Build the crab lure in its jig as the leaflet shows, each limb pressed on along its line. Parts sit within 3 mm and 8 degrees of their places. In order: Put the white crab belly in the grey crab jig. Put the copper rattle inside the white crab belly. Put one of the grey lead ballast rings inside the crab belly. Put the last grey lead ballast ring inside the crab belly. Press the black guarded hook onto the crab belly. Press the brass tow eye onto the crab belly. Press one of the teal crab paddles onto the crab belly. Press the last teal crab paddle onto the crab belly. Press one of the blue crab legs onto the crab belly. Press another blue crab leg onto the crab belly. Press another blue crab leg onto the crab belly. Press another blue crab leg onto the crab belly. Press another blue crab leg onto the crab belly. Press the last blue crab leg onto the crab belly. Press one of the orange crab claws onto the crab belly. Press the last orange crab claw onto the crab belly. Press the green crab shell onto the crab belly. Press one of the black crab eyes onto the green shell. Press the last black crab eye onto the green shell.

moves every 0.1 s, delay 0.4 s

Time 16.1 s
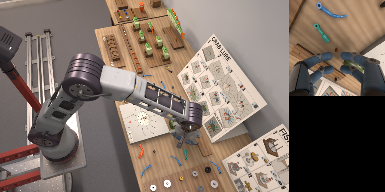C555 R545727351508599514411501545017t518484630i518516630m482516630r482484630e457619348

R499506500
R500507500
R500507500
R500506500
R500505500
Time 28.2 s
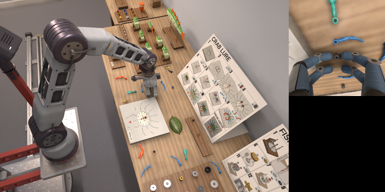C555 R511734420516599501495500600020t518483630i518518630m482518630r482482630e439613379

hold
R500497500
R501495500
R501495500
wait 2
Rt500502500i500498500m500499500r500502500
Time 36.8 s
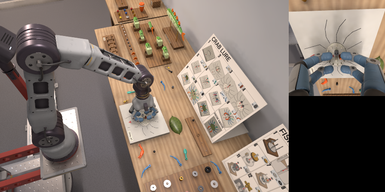C555 R500724376505599484595500530018t518483631i518516631m482516630r482484631e424605361

R524501527
R531500534
R536500540501499500500
R539500544
R540500546
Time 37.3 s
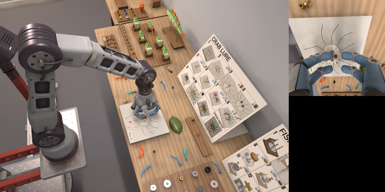C555 R505722382504599484595500530020t518482631i518518631m482518630r482482631e430607364

R540501546
R538502544
R535504541
R530506534
R524508527
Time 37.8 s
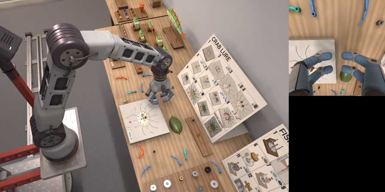C555 R523722403504599485595501530020t518482631i518518631m482518630r482482631e447616377

R517507519
R511506512
R506504506
hold
R501500501
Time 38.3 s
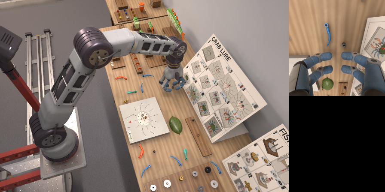C555 R538724420504599485595501530020t518482631i518518631m482518630r482482631e459628387

hold
R500500500
hold
R500496498
R501492497
R502485495
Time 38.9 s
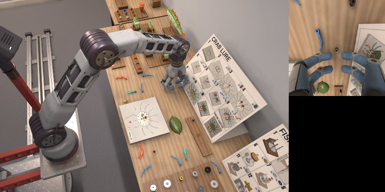C555 R540726422504599485595500530020t518482631i518518631m482518630r482482631e461629388

R502480493
R503472490
R504469489
R504470489
R502475491
R502481493
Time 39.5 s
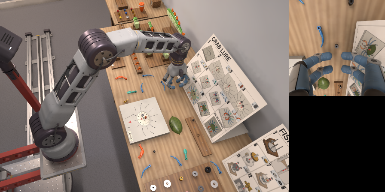C555 R541719420505599485595500531020t518482631i518518631m482518630r482482631e459627385

R501488496
R501495498
hold
hold
hold
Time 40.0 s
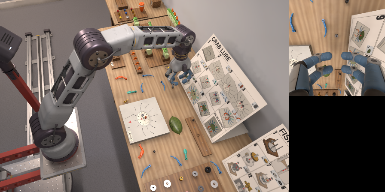C555 R543707416505599485595500531020t518482631i518518631m482518630r482482631e457624382

R499504502500503500500
R498509504500508500500
R496516508500515500500
R495521511500520500500
R494527513500524500500
R494530514500525500500
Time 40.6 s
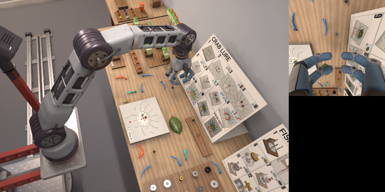C555 R542707416504599485596500528020t518482631i518518631m482518630r482482631e457625383

R495529512500521500500
R496524509500516500500
R497518505500510500500
R498512503500506500500
R499506501
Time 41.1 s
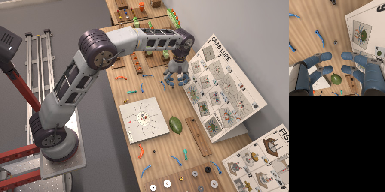C555 R540719422498599484600500491020t518482631i518518631m482518630r482482631e461630388

R500502501
hold
hold
hold
R500501499500502500500
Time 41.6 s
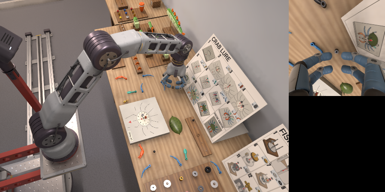C555 R538726424496599485598500478020t518482631i518518631m482518630r482482631e463632389

R499503499500505500500
R499505498500508500500
R499506499500510500500
R499506498500510500500
R498506498500510500500
R498506498500510500500
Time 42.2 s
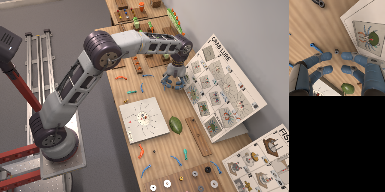C555 R538727423495599485596500473020t518482631i518518631m482518630r482482631e463632389

R498506499500510500500
R499506499
R500506499
R500507500
R500506500
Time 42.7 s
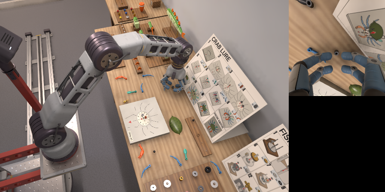C555 R537730423493599486590500456020t518482631i518518631m482518630r482482631e464633389

R500505500
R500505500
R500505500
R500505500
R500500500
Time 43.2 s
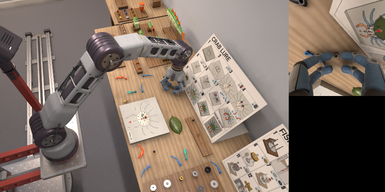C555 R537733422493599486589500455020t518482631i518518631m482518630r482482631e465634389

hold
hold
hold
hold
hold
R500497500500501500500
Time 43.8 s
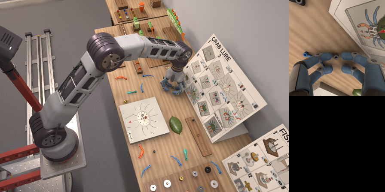C555 R537734422493599486589500455020t518482630i518518630m482518630r482482631e465634389

R499494501
R499495501500501499500
R500498500
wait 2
Rt500504500i500497500m500497500r500504500
Rt500506500i500495500m500495500r500505500
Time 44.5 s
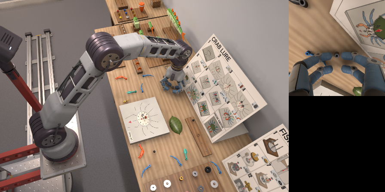C555 R537732423493599486589499454020t518482631i518518631m482518630r482482631e464633389

Ri500495500r500505500
Rt500503500i500495500m500495500r500505500
Rt500503500i500495500m500495500r500505500
Rt500503500i500495500m500495500r500505500
Rt500498500i500500499m500495500r500505500
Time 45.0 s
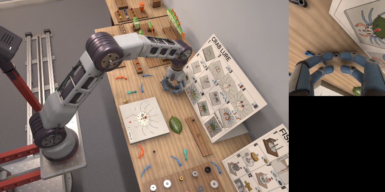C555 R537732422493599486589499454011t518487631i518514631m482514630r482486631e464633389

Ri500500499m500495500r500505500
Rt500501499i500498499m500499500r500501499
Rt500504498i500495498m500498498r500503497
Rt500505498i500493498m500496497r500504497
Ri500494497
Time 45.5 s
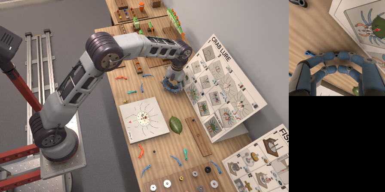C555 R537732422493599486589499454009t518487631i518511630m482507631r482493631e464633389

R500498500
R500494500
R500487500
R500481500
R500483500
R500491500
R500498500
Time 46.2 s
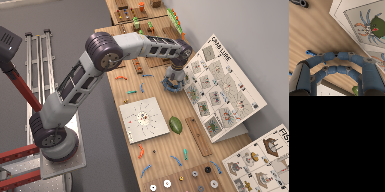C555 R537730422493599486589499454007t518488631i518510631m482507630r482494630e464632388

hold
hold
R500495500
R500489500
R498482497500499500500
R495478493500497500500
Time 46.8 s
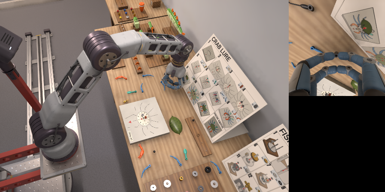C555 R537725422493599486589499454007t518488631i518510631m482507630r482494630e463631388

R489476484500493501500
R483479475500489501500
R476486463500485500500
R470493455500481500500
R467498450500479500500
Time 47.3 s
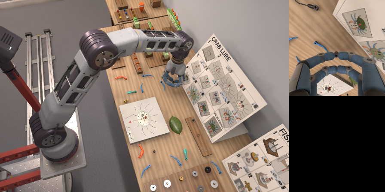C555 R535716420494599486591500458007t518488631i518510631m482507630r482494630e459627385

R466499449500478501500
R465499448499478501500
R466500448499478500500
R467501451500479500500
R469504454500481501500
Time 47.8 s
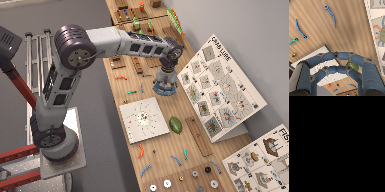C555 R521713398498599485599500488006t518488631i518510631m482507630r482494630e442613372

R474509462499484501500
R480515471499487500500
R488520483499492500500
R494521491
R498518497500499501500
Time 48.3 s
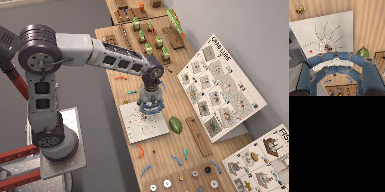C555 R506714374503599485597500523006t518488631i518510631m482507630r482494630e424605360

R499512499
R500506500500500500500
hold
R500500500
hold
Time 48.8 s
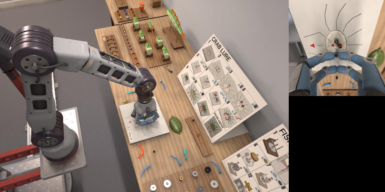C555 R502723369504599485595501530006t518488631i518510631m482507630r482494630e425605359

hold
R500501501
R500502501500500499500
R501503500
R501503500
R500504500
R499503500
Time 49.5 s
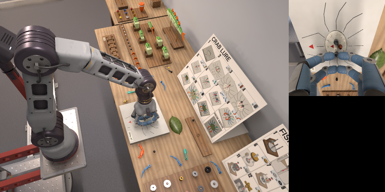C555 R502724369504599485595500530006t518488631i518510631m482507630r482494630e426605359

R500503500
R501503500
R500504500
R500504500
R500504500
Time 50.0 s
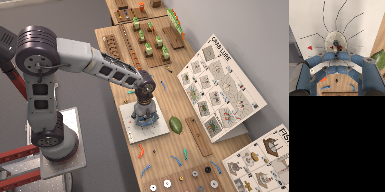C555 R502726369505599485595500530006t518488631i518510631m482507630r482494630e426605360

R500504500
R500500500
hold
hold
hold
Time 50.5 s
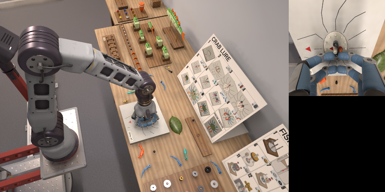C555 R502727369505599485595500530007t518488630i518511630m482507630r482494630e427606360

hold
hold
Rt500503499m500497498
Rt500501500i500498499m500499500r500501500
Rt500499500i500501500m500501500r500499500
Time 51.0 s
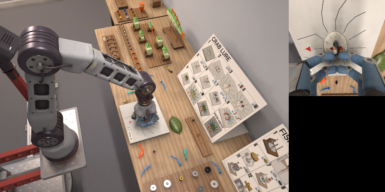C555 R502727369505599485595500530007t518488630i518511630m482507630r482494630e427606360

hold
R500501500t500498500m500501500
Rt500498500i500503500m500504500r500496500
Rt500495500i500506500m500508500r500491500
Rt500496500i500505500
Rt500498500i500503500m500505501r500494501
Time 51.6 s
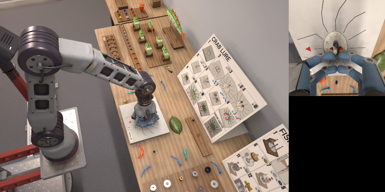C555 R502727369505599485595500530008t518488631i518511630m482508630r482493630e427606360

hold
hold
R500499500m500501500
R500498500
R500495500
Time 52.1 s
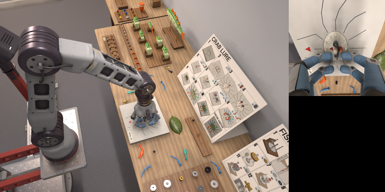C555 R502727369505599485595500530018t518483631i518516630m482516631r482484631e427606360

R500491500
R500488500
R500488500t500501500
R501492504500503500500
R503497509500508500500
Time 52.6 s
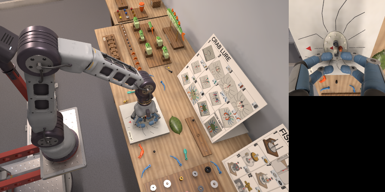C555 R502725369505599485595500530018t518483631i518517630m482516631r482484631e426605360

R506500519500517500500
R509500528500525500500
R513500539500535500500
R516500548500543500500
R518500556500548500500
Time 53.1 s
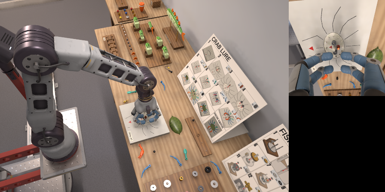C555 R503722373504599485598500519017t518484631i518517630m482517631r482484631e426606361

R518500560500551500500
R519500562500552501500
R521500563500552501500
R522500564500552500500
R523500565500553500500
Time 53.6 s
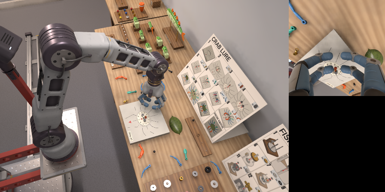C555 R511722397492599486586499449017t518484631i518517630m482517631r482484631e441612372

R523500565501552500500
R524501564501551500500
R524503560501548500500
R523507554500544500500
R519509543500536500500
